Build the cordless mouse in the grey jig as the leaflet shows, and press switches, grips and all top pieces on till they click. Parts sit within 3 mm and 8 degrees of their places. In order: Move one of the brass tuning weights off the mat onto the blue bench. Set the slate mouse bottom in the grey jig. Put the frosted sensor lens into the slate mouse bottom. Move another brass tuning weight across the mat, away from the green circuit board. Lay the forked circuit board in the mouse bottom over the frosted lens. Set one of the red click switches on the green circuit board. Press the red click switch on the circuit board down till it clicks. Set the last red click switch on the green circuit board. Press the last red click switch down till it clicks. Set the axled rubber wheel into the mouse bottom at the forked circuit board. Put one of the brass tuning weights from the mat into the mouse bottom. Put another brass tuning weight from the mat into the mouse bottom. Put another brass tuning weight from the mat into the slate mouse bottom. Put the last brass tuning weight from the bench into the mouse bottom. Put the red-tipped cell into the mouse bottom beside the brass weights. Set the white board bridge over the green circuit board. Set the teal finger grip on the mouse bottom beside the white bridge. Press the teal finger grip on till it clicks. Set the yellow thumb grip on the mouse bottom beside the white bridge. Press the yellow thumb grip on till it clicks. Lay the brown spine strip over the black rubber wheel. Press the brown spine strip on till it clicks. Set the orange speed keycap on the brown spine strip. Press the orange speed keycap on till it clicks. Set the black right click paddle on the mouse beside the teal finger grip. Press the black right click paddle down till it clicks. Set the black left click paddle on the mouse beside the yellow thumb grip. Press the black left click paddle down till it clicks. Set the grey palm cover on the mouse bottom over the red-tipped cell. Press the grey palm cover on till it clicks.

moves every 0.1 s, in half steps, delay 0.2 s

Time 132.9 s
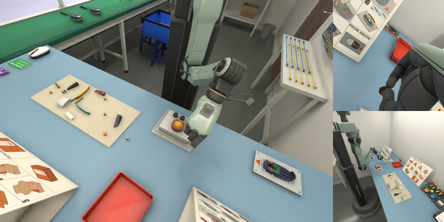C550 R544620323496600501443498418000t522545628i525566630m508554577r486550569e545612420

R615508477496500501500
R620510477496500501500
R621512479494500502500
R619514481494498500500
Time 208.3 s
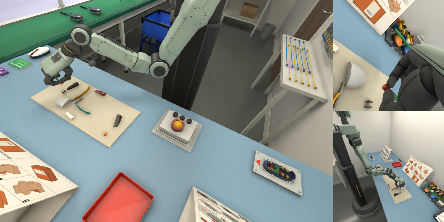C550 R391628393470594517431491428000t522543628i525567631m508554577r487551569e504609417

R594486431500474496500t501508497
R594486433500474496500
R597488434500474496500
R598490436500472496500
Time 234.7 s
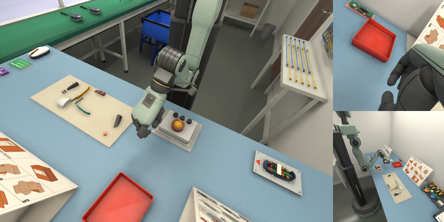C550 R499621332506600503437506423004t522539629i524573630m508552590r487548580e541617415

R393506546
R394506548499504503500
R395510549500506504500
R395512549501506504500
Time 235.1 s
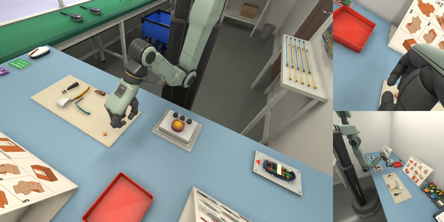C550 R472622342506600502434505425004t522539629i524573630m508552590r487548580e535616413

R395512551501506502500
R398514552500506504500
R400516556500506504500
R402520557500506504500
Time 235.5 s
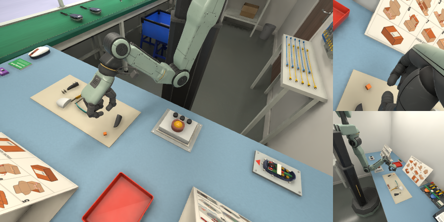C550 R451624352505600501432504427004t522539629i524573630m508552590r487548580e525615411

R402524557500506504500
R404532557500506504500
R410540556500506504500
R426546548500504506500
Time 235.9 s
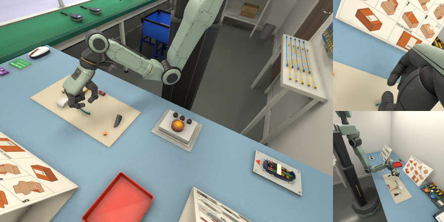C550 R426629366503600500428502430004t522539629i524573630m508552590r487548580e515612413

R456546530
R479536512501502504500
R494520502
hold
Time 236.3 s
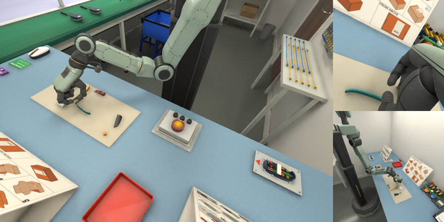C550 R410638376501600499427500432004t522539629i524573630m508552590r487548580e508610415

hold
hold
hold
R499514498
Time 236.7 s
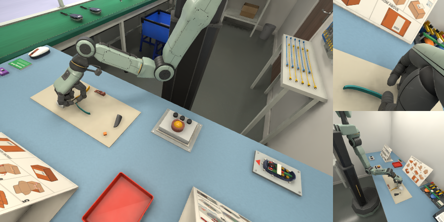C550 R409641377500600500426500433004t522539629i524573630m508552590r487548580e509610415

R499530498
R500532500
R500524500
R500518500
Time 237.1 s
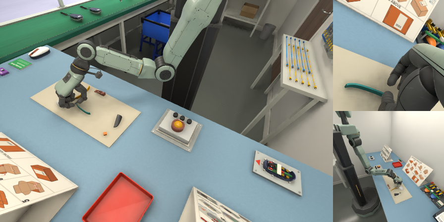C550 R409645376500600500426500433004t522539629i524573630m508552590r487548580e509611415

R502512499
hold
hold
R500500500t500502500i500499500
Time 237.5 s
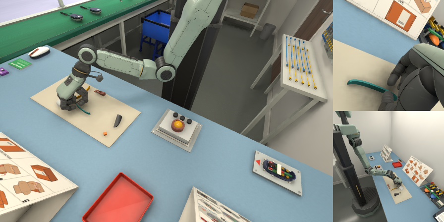C550 R409649376500600500426500433004t522539629i524573630m508552590r487548580e510611416

Rt500506500i500495501
hold
Rt500504500i501495500
Rt500503500i501494500
Rt500503500i501494500
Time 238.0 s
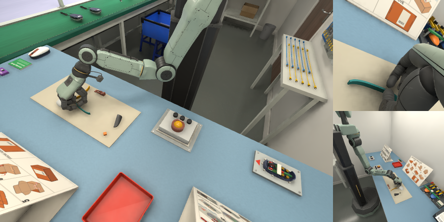C550 R409649376500600500426500433000t522544629i524569631m508552590r487548580e511611416

Rt500504500
R500498500t500501499i500499499
R501496502t500501498i500497498m500500499r500500499
R500486500t501503498i501496497m500500496r500500496
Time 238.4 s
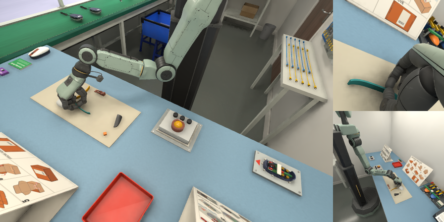C550 R409648376500600500426500433000t522547630i525564632m508552590r487548580e511611416

R500478500
R500468500i501496498m500500496r500500496
R500464500t500504498m500500496r500500497
R500474500m500500496r500500497
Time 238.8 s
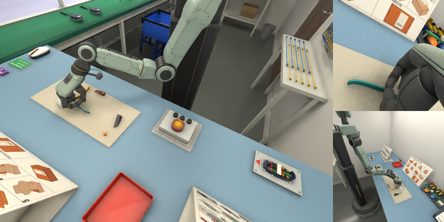C550 R409645376500600500426500433000t523547629i526563631m508552586r487548576e510611415

Rm500500496r500500497
Rm500500496r500501497
hold
R501498497m500501498r500501498
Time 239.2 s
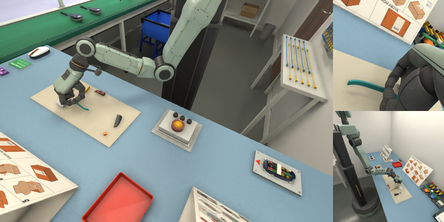C550 R409641376500600500426500433000t522547629i525563631m508552581r487549573e509610415

R514492482500492500500
R529486463502482499500r499501498
R550486440501470497500
R567486423501460497500
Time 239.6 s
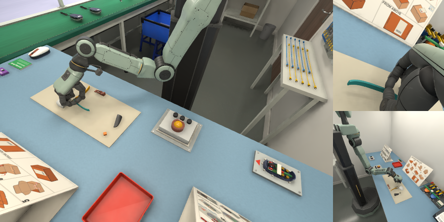C550 R410640375500600500428500431000t522547629i525563631m508553578r487550570e509611415

R575490417504458499500
R578492418503458497500
R581494421501458497500
R584496424501458497500
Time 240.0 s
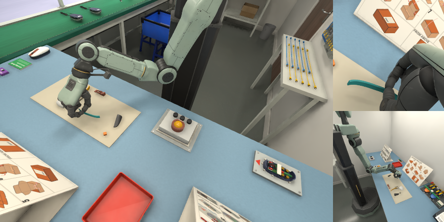C550 R426637357500600503452503412000t522547629i525563631m508553578r486551569e511611411

R588496427501458497500
R590496428501458497500
R594496431501458497500
R595498435501458497500
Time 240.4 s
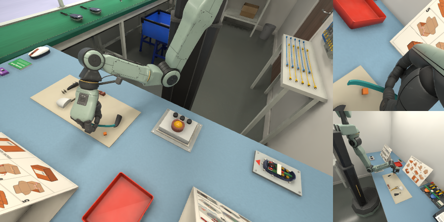C550 R445636341500600505482505402000t522547629i525563631m508553578r486551569e514611407

R596498437501460497500
R597498441501460497500
R599498445500460496500
R601498446500460496500
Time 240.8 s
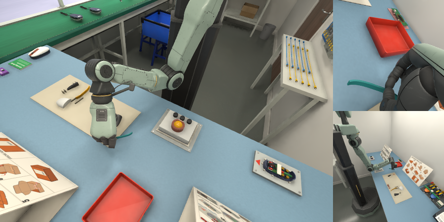C550 R463635329499600506510506401000t522547629i525563631m508553578r486551569e518612402

R603498449501460497500
R606498452499460498500
R607498456499460496500
R606500459500460496500
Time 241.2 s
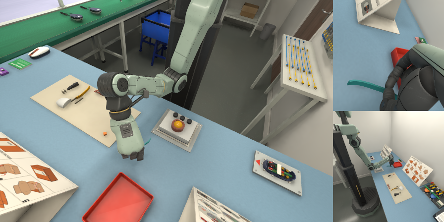C550 R485635317498600507539507408000t522547629i525563631m508553578r486551569e522611397

R608500462501460497500
R611500465501460497500
R611498470500460496500
R611498472499460496500
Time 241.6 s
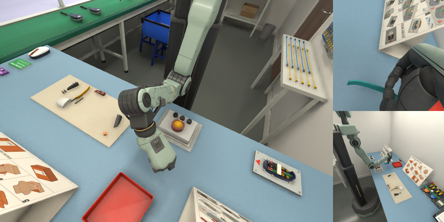C550 R512634307496600507568508427000t522547629i525563631m508553578r486551569e526611391

R611500476499460496500
R612502480500460496500
R613500482501460497500
R614500484499460498500
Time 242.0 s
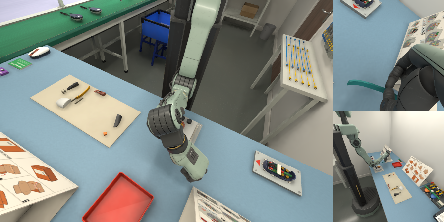C550 R536634302496600506587507452000t522547629i525563631m508553578r486551569e532609385

R613500488499462496500
R613500493500460496500
R613500497500460496500
R613500499500460496500
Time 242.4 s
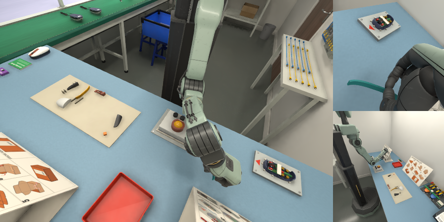C550 R561634299495600505598506480000t522547629i525563631m508553578r486551569e539607378

R613502503500460496500
R614502507500460496500
R613500510500460496500
R612500512500460496500
